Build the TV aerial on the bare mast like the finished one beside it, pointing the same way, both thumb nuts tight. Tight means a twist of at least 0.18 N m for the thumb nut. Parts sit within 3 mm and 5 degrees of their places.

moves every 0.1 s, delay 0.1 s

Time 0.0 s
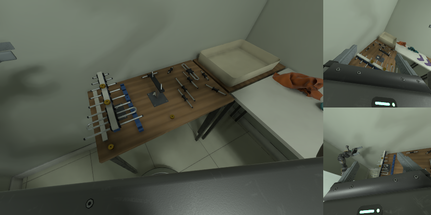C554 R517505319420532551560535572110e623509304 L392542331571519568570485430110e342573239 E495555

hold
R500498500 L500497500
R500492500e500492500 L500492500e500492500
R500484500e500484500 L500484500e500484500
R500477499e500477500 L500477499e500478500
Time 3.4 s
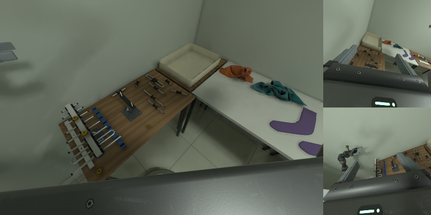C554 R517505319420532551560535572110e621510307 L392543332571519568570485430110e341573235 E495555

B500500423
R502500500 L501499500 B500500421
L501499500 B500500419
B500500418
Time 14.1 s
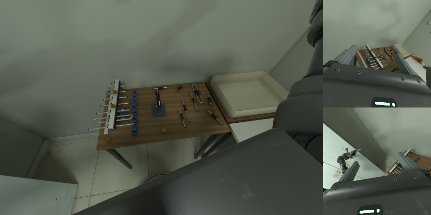C552 R494505320410532528539535585110e600510333 L367548290551519584586485451103e348581192 E479553

L492527448498501501460e522511455
L494530451498501501471e525508453
L496534453e528505450
L500539458498501501500e531501449
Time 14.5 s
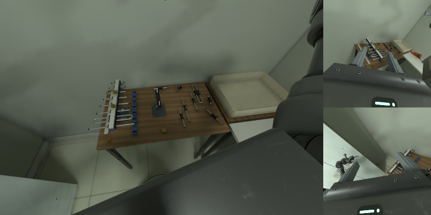C552 R494506320410532528539535585110e600510333 L363559269551521584586485451050e357587174 E479553

L505543465497500501500e532499453
L514546481497500502500e529505467
L522548497
L529546512498501501500
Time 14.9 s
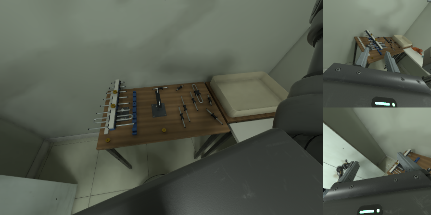C552 R494505320410532528539535585110e600510334 L365576256551524583586485452046e370588157 E479553

L531542522
L533538528498501501500
L535535531
L535532532
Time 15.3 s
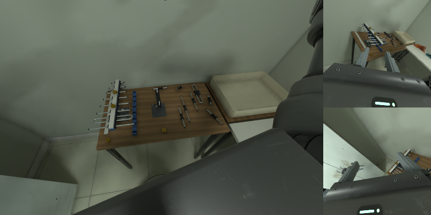C552 R494506320410532528539535585110e600510333 L377593263551526582586485451046e376597157 E479553

L536531533499499500500
L537531533498498501500
L537531533497497502500
L537531532495494504500
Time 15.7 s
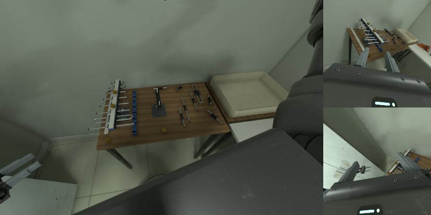C552 R494506320410532528539535585110e600510333 L392606276551528582586485452046e378607164 E479553

L537532531493492505500
L537532530491490506500
L537531529490489507500
L532525525491489506500e508523538
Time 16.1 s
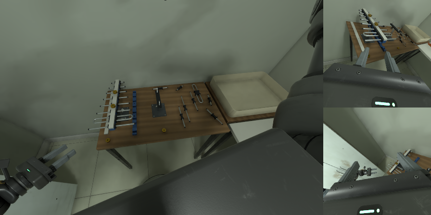C552 R494506320410532528539535585110e600510333 L407619289541538583591487461046e382618176 E479553

L528520521492491505500e484500528
L525519517492491504500e467485525
L527523516490490505500e475494538
L533527519489488505500e502516558
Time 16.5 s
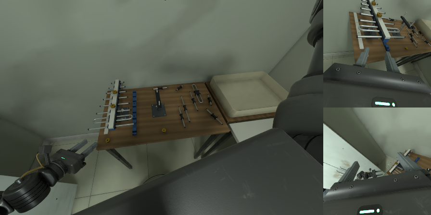C552 R494506320410532528539535585110e599510333 L420628298526550583596490476046e378621188 E479553

L532523519490489504500e514521560
L524516514492492503500e510512548
L517510509495495502500e500501540
L515509507496496502500e489491542
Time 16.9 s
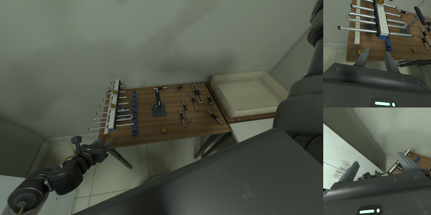C553 R494505320410532528539535585110e599510333 L432637305511561578599494491046e381627209 E479553

L515510508496496501500e477478549
L515510509495496501500e470469552
L518514510494495502500e484476545
L522517510493494502500e509497535
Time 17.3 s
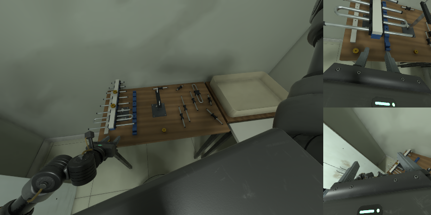C552 R494505320410532528539534585110e600510333 L438640309505566575600495497046e374620229 E480553

L526518509493493502500e530516526
L532518513493493501500e544524527
L540521518492492501500e552524532
L544522522494494501500e549513539
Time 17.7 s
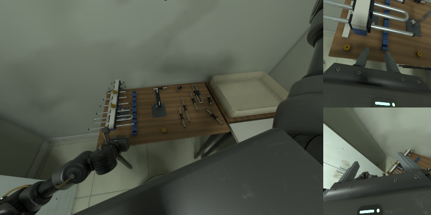C552 R494506320410532528539535585110e600510333 L448647314496573569600498508046e383623241 E479553

L544521525e538499545
L535519526500499500500e525491540
L523516524501500500500e518492529
L504510518
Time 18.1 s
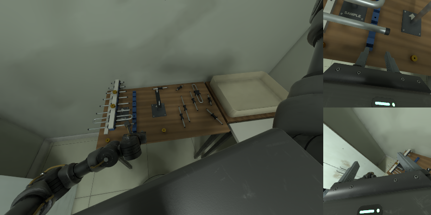C552 R494505320410532528539535585110e599510333 L465656323491576564599500514046e399625258 E479553

L485505511
L473502507
L470500506
L477499505
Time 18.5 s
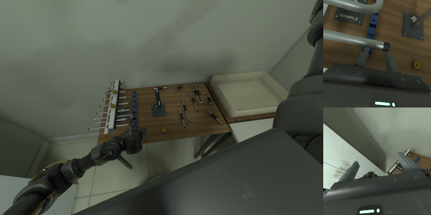C552 R494505320410532528539535585110e599510333 L462659329491576565599500513046e398624258 E479553

L488500502
hold
hold
hold
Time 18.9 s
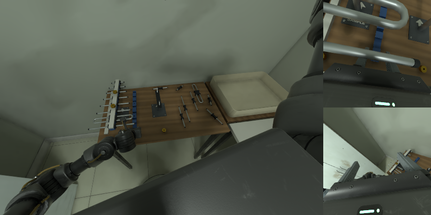C552 R494505320410532528539535585110e600510333 L456659330491576565599500513046e395625254 E479553

L499506504
L498513507
L498516509
L499516508
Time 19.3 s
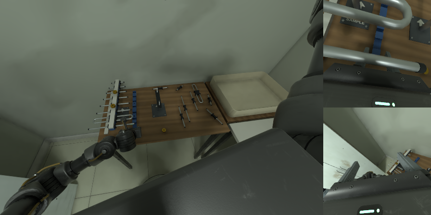C552 R494505320410532528539535585110e600510333 L455661332491576565599500513046e394623256 E479553

L500512505
L500507503
L500503501
hold
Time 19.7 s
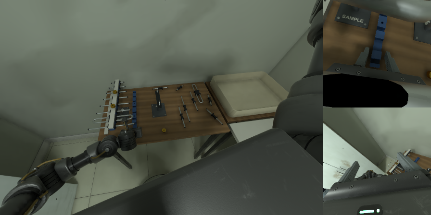C552 R494505320410532528539535585110e599510333 L455666334491576565599500513046e393620259 E479553

hold
L500501500500500500460
L500500500500500500460
L500500500500500500460
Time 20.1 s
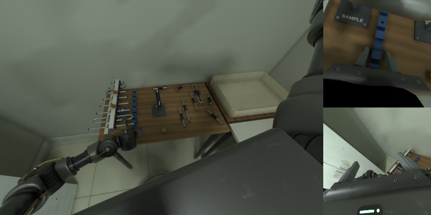C552 R494505320410532528539535585110e600510333 L455667334491576565599500513039e393620260 E479553

L500500499500500500468
L500500499
hold
hold
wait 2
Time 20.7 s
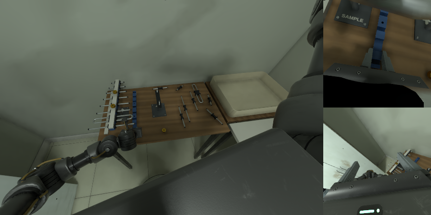C552 R494505320410532528539535585110e600510333 L455667334491576565599500513026e393620259 E479553

hold
L503499497
L507498493
L512498489
L515499486
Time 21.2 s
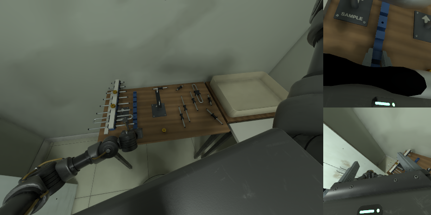C552 R494505320410532528539535585110e600510333 L457667332491576565599500513026e394621260 E479553

L517499483
L519499482
L520500480
L521499479
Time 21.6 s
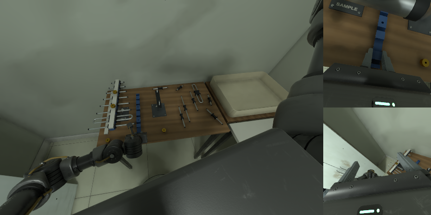C552 R494505320410532528539535585110e600510333 L464667325491576565599500514026e396620263 E479553

L522499478
L522500478
L521500480
L520499481
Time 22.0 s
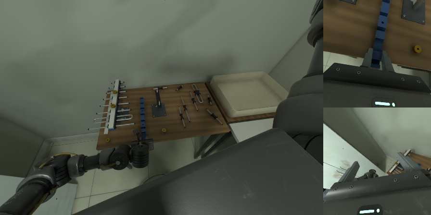C552 R494505320410532528539535585110e599510333 L473667316491576565599500514026e400619267 E479553

L518499482
L516500484
L512501487
L510501490
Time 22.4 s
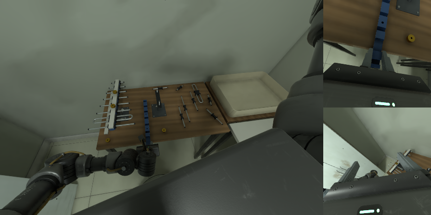C552 R494505320410532528539535585110e599510333 L480667309491576565599500513026e406620270 E479553

L505501495
hold
L500500500
L500500500500499500500
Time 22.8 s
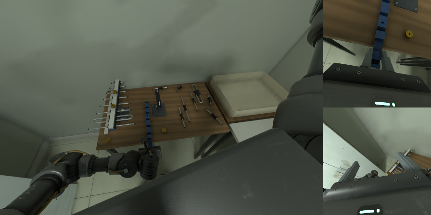C552 R494505320410532528539535585110e599510333 L482667308491576565599500513026e409620271 E479553

hold
L500500500
L500500500501500500513
hold
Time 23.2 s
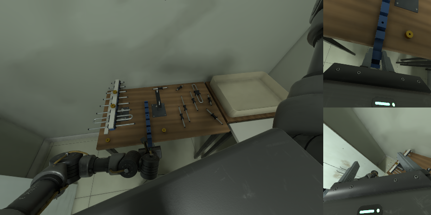C552 R494505320410532528539535585110e599510333 L482667308491576565599500514026e409620270 E479553

hold
hold
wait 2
R513506507501500497500e521507492 L500489500e499501499
R528514515502499494470e536517486 L500478501499500500508e499503496
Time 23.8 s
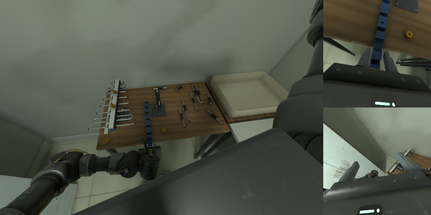C552 R494505320410532528539535585110e600510333 L482667308491575565599500514039e409619271 E479553

R540523522504498490500e541525484 L500472508e500507491
R543531526506498487500 L501475518499500500500e503508490
R541536529507498487500 L499483527e504506494
R537538528507499489500 L497492533501500500500e504500503
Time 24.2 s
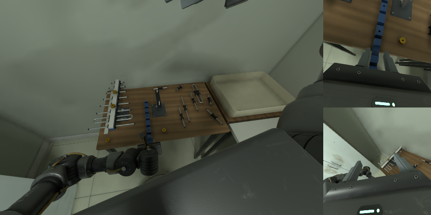C552 R507514328414542529541525588084e614519328 L481657311491576564599500514039e409622268 E479553

R535540524506499492500 L497498540507500501500
R536543519505500494500 L497500546514499502500
R537546514504500496500 L494502546516499502500
R537547510503500497500 L490504542514500502500
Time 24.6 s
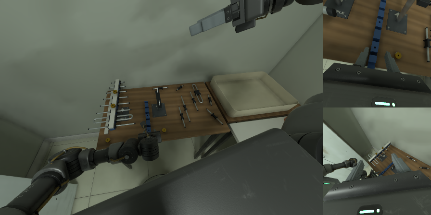C552 R522530338419549531542512590080e629533319 L481655327489570571599500515047e410615276 E480553

R535547505502500498500 L489506532509500501500
R532547503502500498500 L490508521505500501500
R532548501502500498500 L494506510
R532548501502500498500
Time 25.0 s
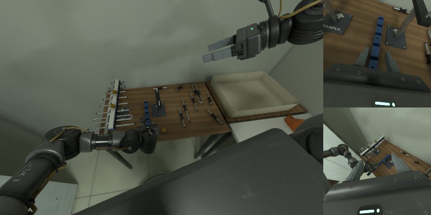C552 R536550341420551533542507590080e643544298 L477658340488559580599500515047e410601288 E479553

R533549501502500498500e517502446
R533549501e512503453
R532547501502500499500e508501459
R529545500502500498500
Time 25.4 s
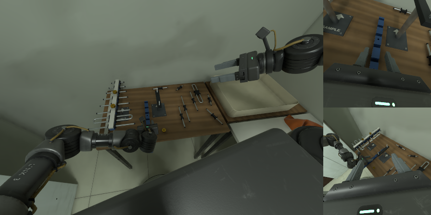C552 R550569342422552534542504590080e650546276 L476659341488558580599500515047e410601288 E479553

R524537499502500498500
R518527499502500498500
R509514500
R503506500500500499500
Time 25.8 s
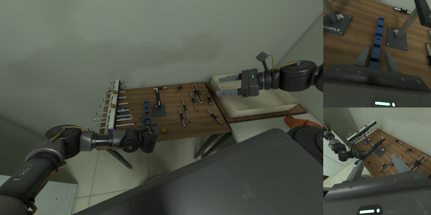C552 R560585342423552536542500591080e652545266 L476659341488559580599500515047e410601288 E479553

hold
hold
hold
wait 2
R499499500
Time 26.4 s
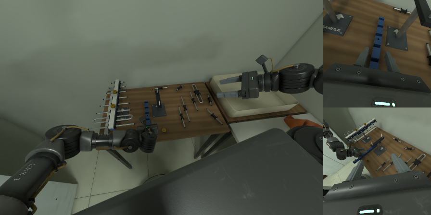C552 R561586342423553536542500591080e652545265 L476659341488559580599500515047e410601288 E479553

hold
R499499500
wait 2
L499507504
L499514508
L498517510
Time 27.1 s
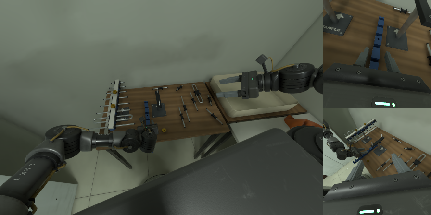C552 R561586342423553536542500591080e652545265 L476660342488559580599500515047e411601289 E479553

L499515509
L499511507
L499508504
hold
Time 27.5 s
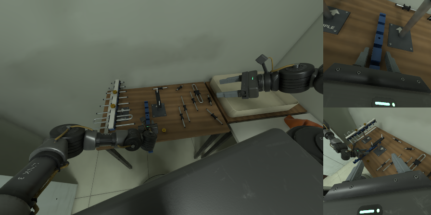C552 R561586342423553536542500591080e652545265 L476666346488558580599500515047e413601289 E479553

hold
hold
L500500500500500499460
L500500500500500499460
L499500500500500500460
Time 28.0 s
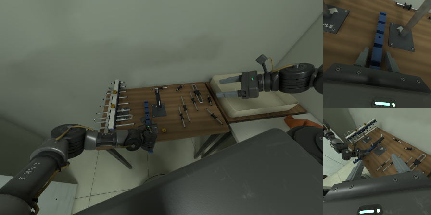C552 R561586342423553536542500591080e652545265 L476667346488559580599500515046e413601289 E479553

L499499500500501500469
hold
L500500500500500500500
hold
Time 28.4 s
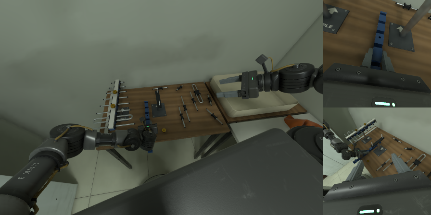C552 R561586342423553536542500591080e652545265 L476667346489559580599500514026e413601289 E479553

hold
hold
L504485498
L509470496
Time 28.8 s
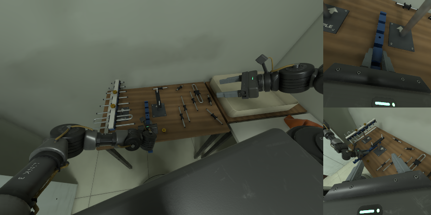C552 R561586342423553536542500591080e652545265 L476667346488559580599500515026e413601289 E479553

L509458499
L507453505500500500500
L505449513
L504447519500500500500
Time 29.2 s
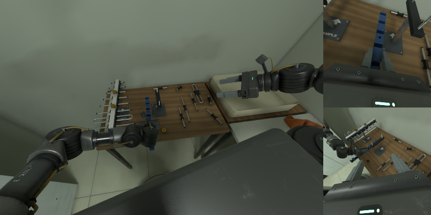C552 R561586342423553536542500591080e652545265 L479652346489559580599500514026e411603287 E479553

L506448524500500500500
L509450529500500500500
L515455535
L520463538500500500500
